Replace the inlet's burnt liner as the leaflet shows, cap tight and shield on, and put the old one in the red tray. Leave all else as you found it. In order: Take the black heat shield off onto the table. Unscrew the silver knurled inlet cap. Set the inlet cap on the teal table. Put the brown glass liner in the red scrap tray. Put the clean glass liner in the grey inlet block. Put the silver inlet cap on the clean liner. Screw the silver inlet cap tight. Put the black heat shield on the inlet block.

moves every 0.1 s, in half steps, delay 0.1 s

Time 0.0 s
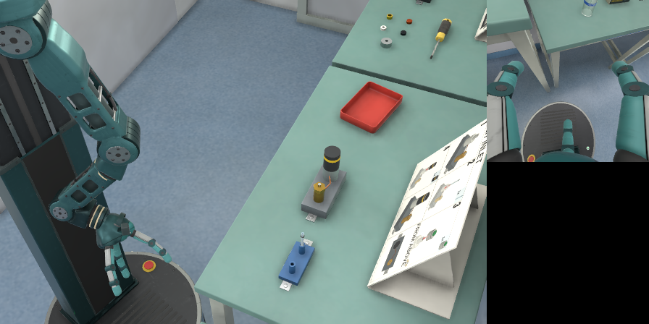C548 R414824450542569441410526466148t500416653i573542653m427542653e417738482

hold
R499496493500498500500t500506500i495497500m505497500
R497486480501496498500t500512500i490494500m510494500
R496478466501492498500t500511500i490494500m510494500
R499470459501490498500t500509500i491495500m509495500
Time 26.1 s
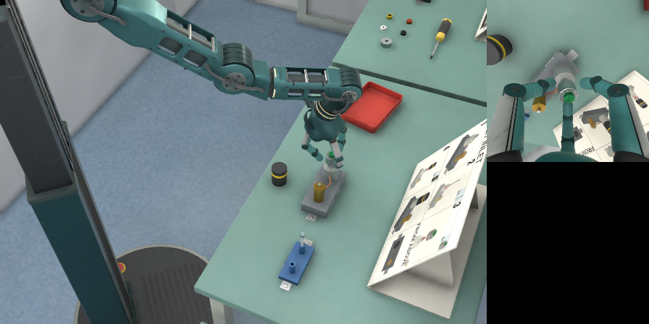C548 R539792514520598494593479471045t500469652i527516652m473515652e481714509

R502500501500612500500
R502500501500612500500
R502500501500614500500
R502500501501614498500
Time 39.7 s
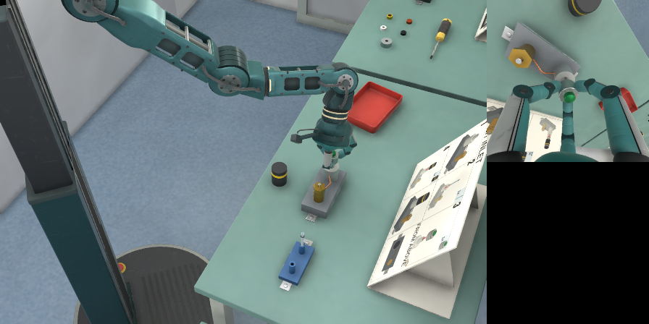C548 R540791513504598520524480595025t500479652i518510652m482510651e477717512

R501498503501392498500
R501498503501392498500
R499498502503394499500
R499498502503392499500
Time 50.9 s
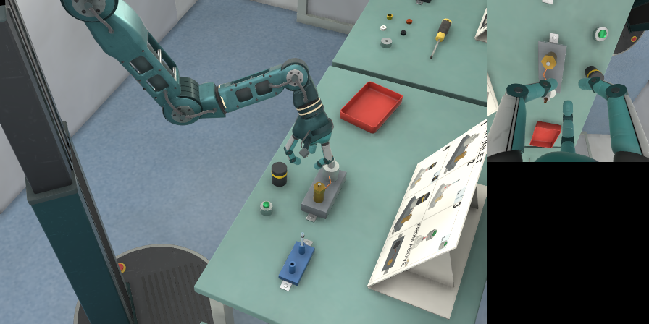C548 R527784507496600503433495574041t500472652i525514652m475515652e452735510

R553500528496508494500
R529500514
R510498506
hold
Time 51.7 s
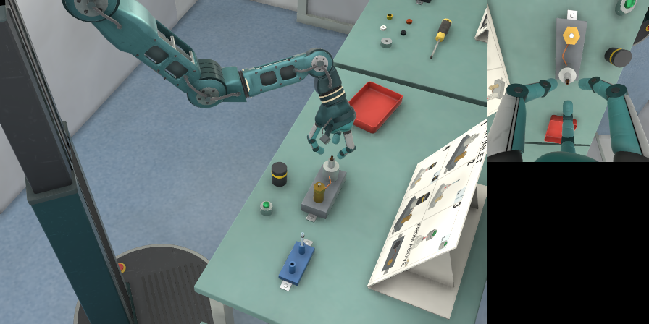C548 R539784513500600500438500578041t500472652i525514652m475515652e464728515

R500510500t500508500i494496500m506496500
R500518500t500511500i490495500m509495500
R501522498t500504500i494497500m507496500
R500526500t500506498i492495497m508495497
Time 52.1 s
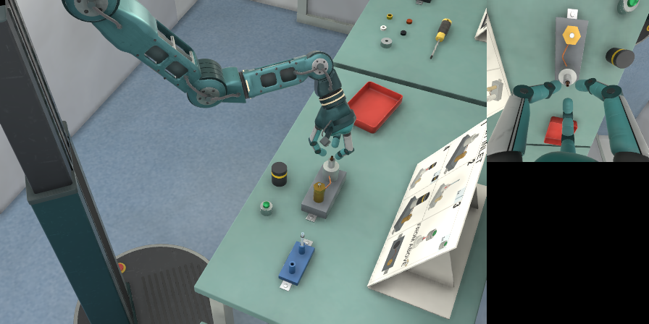C548 R539787513500600500438500578025t500480652i518511652m481511652e464728515

R500528500t500502500i499499500m501500500
R500520500t500501499i498499499m502499499
R500512500t500510496i487493494m513493494
R500506500t500500501i500500501m499500501
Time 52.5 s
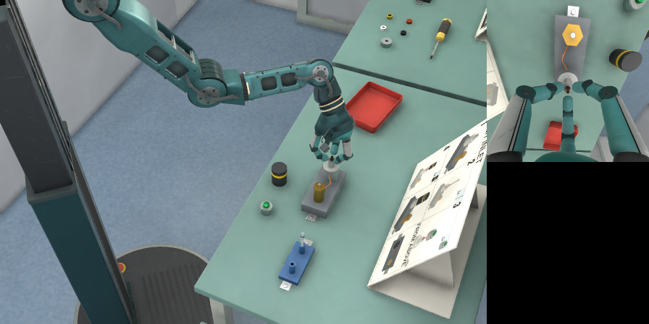C548 R540791513500600500438500578017t500483651i514508651m485509651e464728515

Rt500502500i497498499m502499499
Rt500507496i490494494m509495494
Rt500498501i504502502m497502502
Rt500495503i507504504
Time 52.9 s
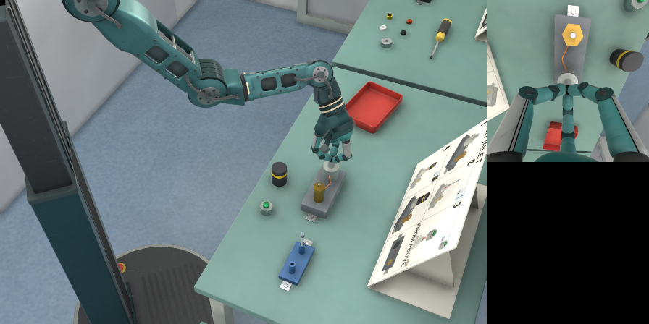C548 R539792513500600500438500578004t500489649i508505649m491505648e464728515

Ri505503503
Rt500502499i497498499m502499499
Rt500507497i491495496m508495496
Rt500504500i498499501m502499501
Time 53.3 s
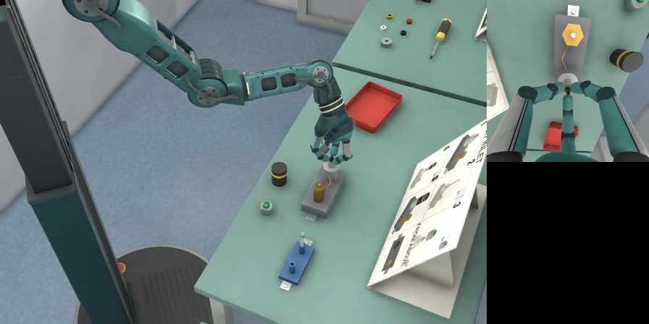C548 R540792513500600500438500578011t500486651i511506651m487507651e464728515

Rt500501502i500500502m500500502
Rt500496502i503502502m496502502
Rt500502499i497498499m503498499
Rt500507497i492495496m508495496
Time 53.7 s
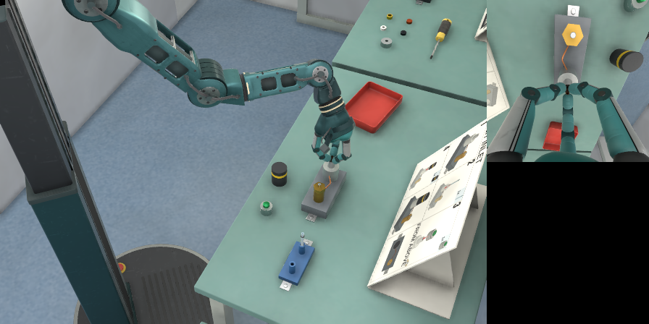C548 R539792513500600500438500578008t500487652i510506652m488507652e464728515

Rt500509496i489494494m511494494
Rm509495495
Rt500504498i492495495m506497497
R502496501t500503498i494496496m504498498
R502492501
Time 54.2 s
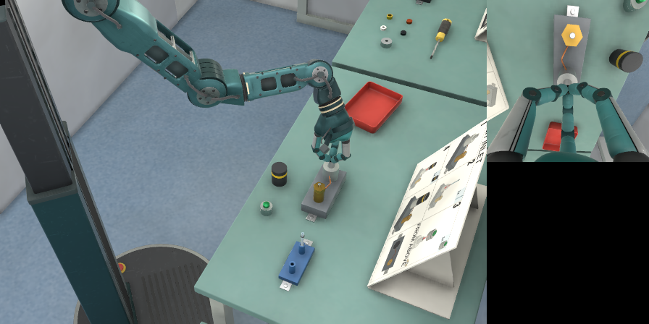C548 R539792513500600500438499578003t500491651i508505652m492505650e464728515

R500482500t500503499i495497497
R498474499
R498458499
R500446500
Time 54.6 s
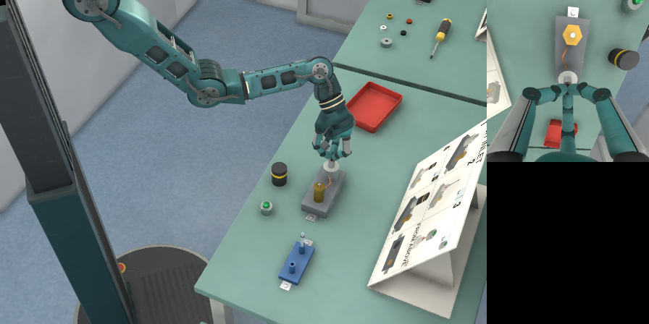C548 R539787513500600500438500578002t500490651i508504651m491505651e463728515

R500440500
R502442501500502500500
R502454505499508497500
R506466513500518496500
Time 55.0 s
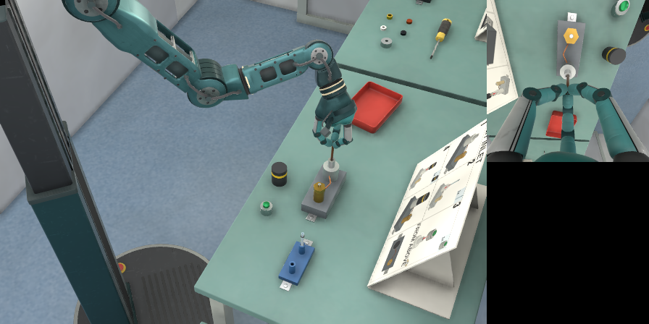C548 R539776513500600500438500579002t500490651i508504651m491505651e464728515

R511478530504540489500
R518488546509558482500
R520494551512568481500
R522494552515572480500t500505497i494496497m506496497
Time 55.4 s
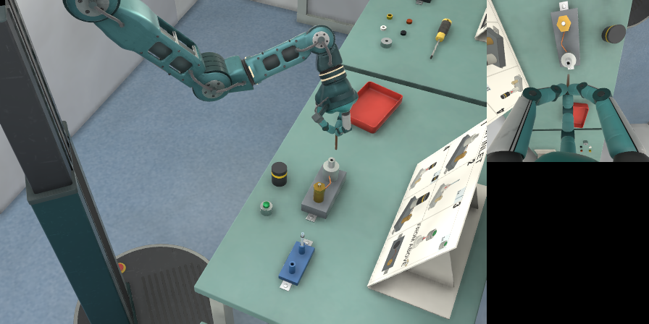C548 R543771521511599503467501594002t500490651i508504651m491505651e468724520

R522494552518572481500t500506497i493495496m507495496
R522494552521570480500i492495496m507495496
R522492552525568482500t500506497m507495496
R522494552529568482500t500505498i494496497m505496497
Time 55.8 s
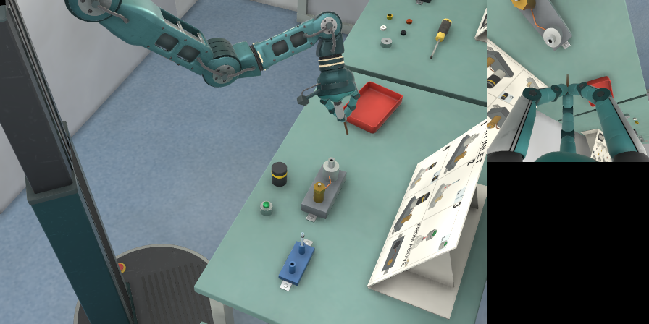C548 R547770530525597506512491599002t500491651i508504651m492505651e472720524

R521496554531568482500t500503498i496497497m504497498
R521496554533568483500i496497497m504497498
R522496552536566485500i496496497m504497498
R522498552540562486500t500505498i495496497m505496497
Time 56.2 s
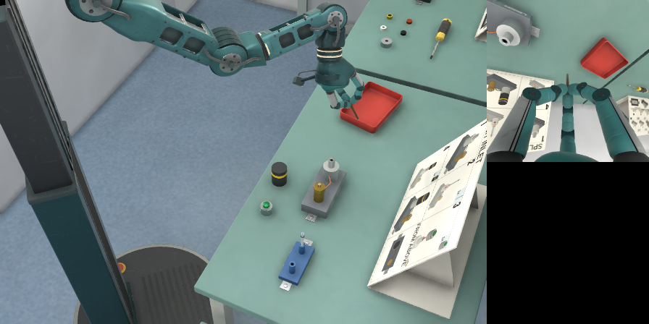C548 R553769543544589510558464573002t500490651i508504651m491505651e476715528

R522498552543562485500i494495496m506495496
R522500552545560486500t500506497i493495496m507495496
R522502552548558487500i493494496m507495496
R522502552550556488500i493494496m507495496
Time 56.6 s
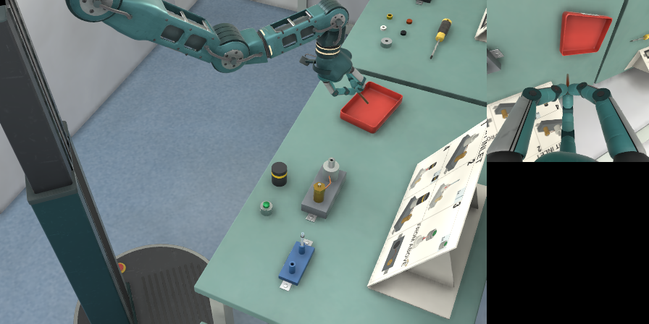C548 R557769553556582513575443533002t500491651i508504651m492505651e476714528

R522500552553554487500i493494496m507495496
R522500552555552488500i493494495m507495496
R523502550558550489500
R523502550559548487500
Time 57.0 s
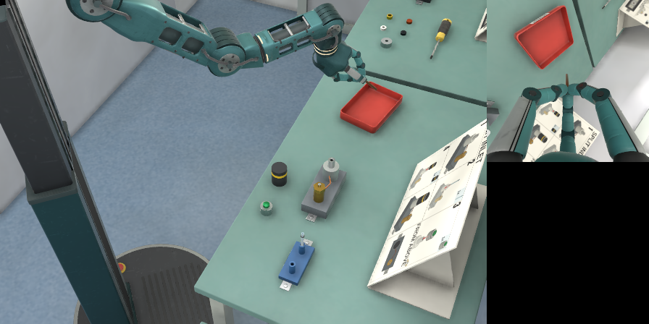C548 R562769565569571516572434479002t500491651i507504651m492505651e474717528

R521502549559544487500i493495496m507495496
R520500547556538488500i493495496m507495496
R516502535544528492500i493495496m507495496
R511502522528516494500i493494496m507494496
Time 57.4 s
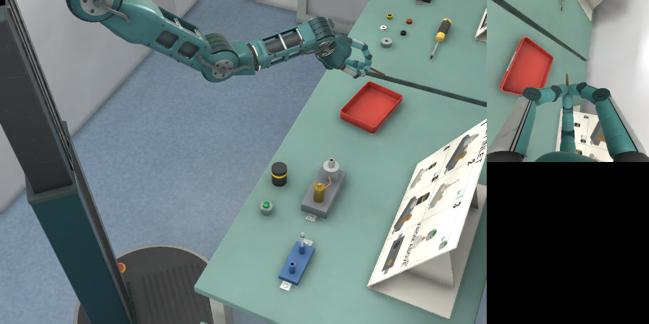C548 R567769576580557519551452429002t500491651i507504651m492505651e469721528

R504500510515508495500i493494496m507494496
Rt500505498i495495497m505495497
Rt500503498i496496497m503496497
R501500498i496496497m503496497
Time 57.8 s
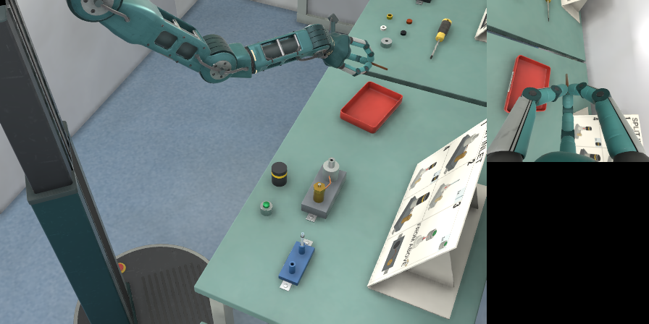C548 R568769579582553519546458422002t500491651i508504652m492505651e469721528

Ri496496497m503496497
R500508500i496496497m503496498e500508500
R500522500i496496497m503496498e500522500
R500538500i496496498m503496498e500536500
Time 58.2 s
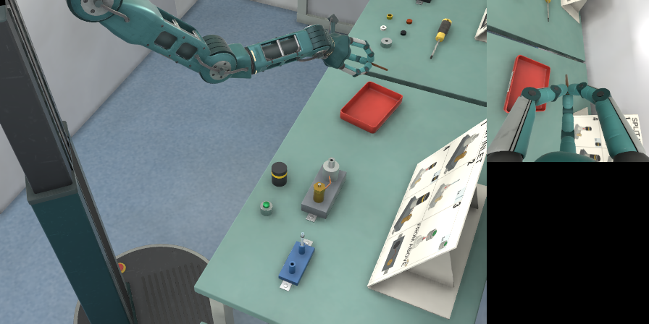C548 R568769578583553519546457422002t500490651i508504651m491505651e469722528

R500548500i496496498m504496498e502542501
R500554500i496496498m504496498e502542501
R500548500i496496497m504496498e502542501
R500540500i496496497m503496498e500542500
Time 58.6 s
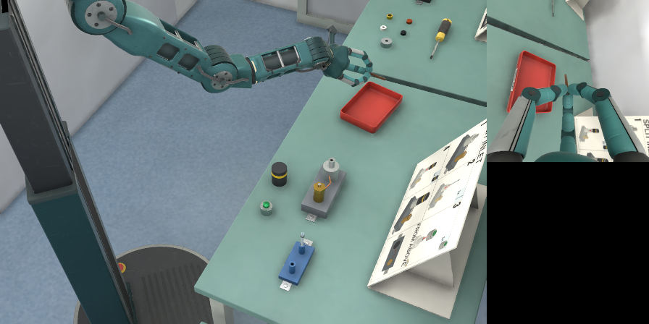C548 R568780578582553519546457422002t500490651i508504652m491505651e469732528

R500540500i496496497m503496497e500540500
R500540500i496496497m503496497e500540500
R500538500i496496498m503496498e500542500
R500540500i496496497m503496498e500542500
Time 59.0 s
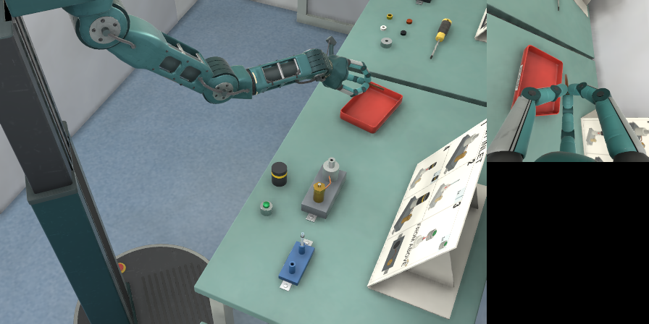C548 R568789579583553519546457422002t500490651i508504651m491505650e469741528

R501540498i496496497m503496498e500542500
R501530498i496496498m503495498e498544499
R500514500i497496498m503495498e498528499
Ri496496498m503495498
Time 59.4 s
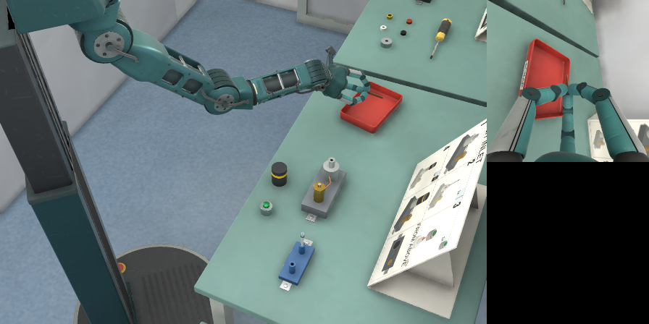C548 R569796578583553519546457422002t500490651i508504652m491505651e469749528

Ri496496497m503495498
Ri496496497m503495498
Ri496496497m503495497
Ri496496498m503495498
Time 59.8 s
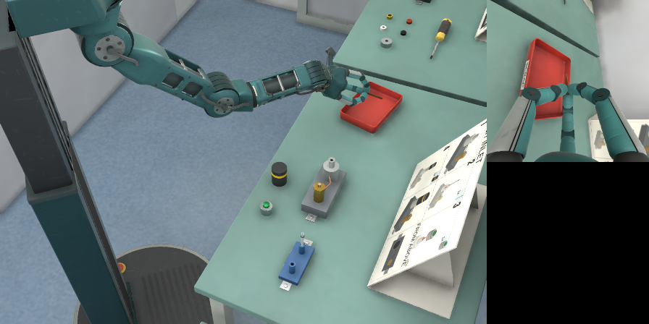C548 R568796578583553519546457422002t500490651i508504651m491505651e469749528

R502508501i496496498m503495498
R501518503i496496498m503495498
R503532508i496496497m503495497
R504544512i496496497m503495498
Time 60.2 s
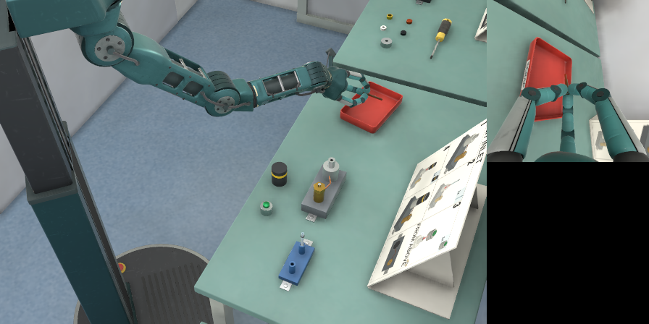C548 R569798579583553519546457422002t500490651i508504652m491505651e469748528

R504542510t500504498i496495496m504495497
R500532504t500505498i495495496m505494497
R500518500t500504498i496496497m504495497
R498510499i497496498m503495498
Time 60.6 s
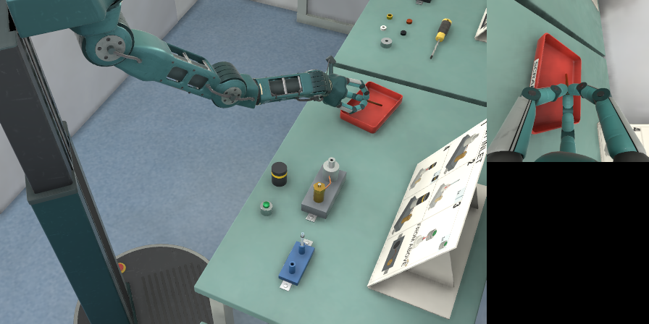C548 R569806581583553519546457422002t500491651i508504651m491505651e474743531

Ri497496498m503495498
R500502500i496496498m503495498
Ri496496498m503495498
Ri496496497m503495497
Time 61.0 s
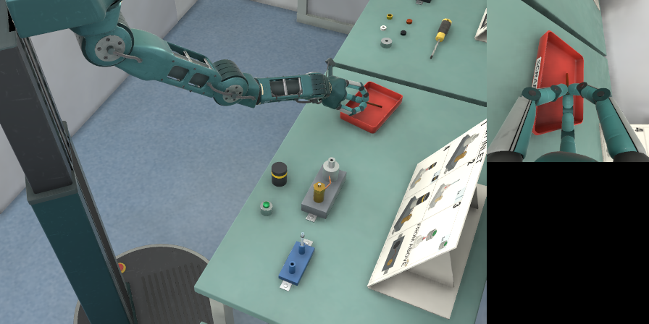C548 R569807580583553519546457422002t500491651i508505651m491505651e474742531

Rt500503499i497496498m503496498
Rt500501499i499499499m501498499
Rt500499500i501500500m499500500
Ri501501500
Rt500498500i502501500m498501500
Rt500498500i502501500m498501500
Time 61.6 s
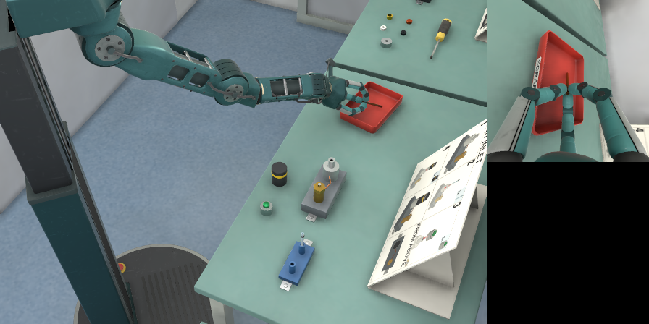C548 R569807580583553519546457422005t500489651i509505652m490506651e475742531

Rt500497500i503502500m497502500
Rt500497501i504502501m497502501
Rt500497501i504502501m497502501
Rt500497501
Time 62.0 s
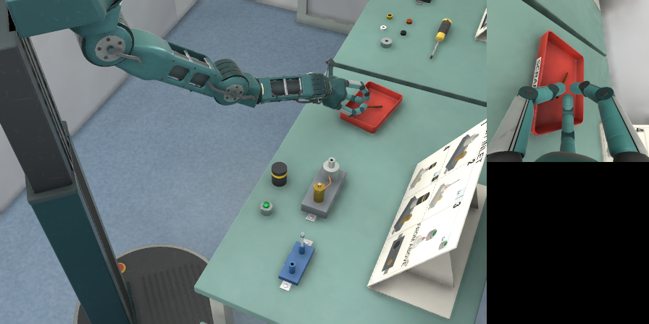C548 R569807580583553519546457422011t500486651i512507652m487507651e475742531

hold
R497494501i501501500
R496488500t500499500
R489476496500498500500
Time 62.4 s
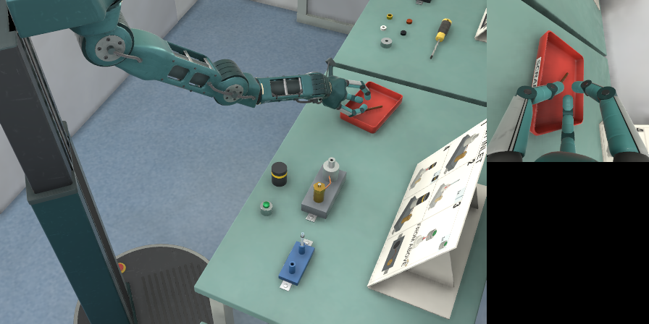C548 R569807581583553519546457422017t500483652i514508652m486508652e474743531

R484464491496496500500
R480460479482486497500
R479462466465474495500
R481466451451464493500
